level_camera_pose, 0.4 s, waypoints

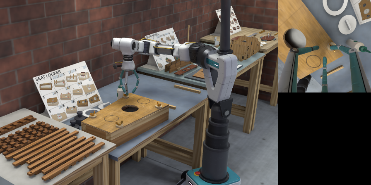R -56 822 2046, 0 100 1, 18 -1 98, 45, tips 0 -29 199, 25 15 200, -25 15 199. Base. Camera 971, 0 37 93, 100 -1 0
R486705762500600501518499598045t500500500i500500500m500500500 B500500500

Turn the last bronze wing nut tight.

R488708767500600501420500560045
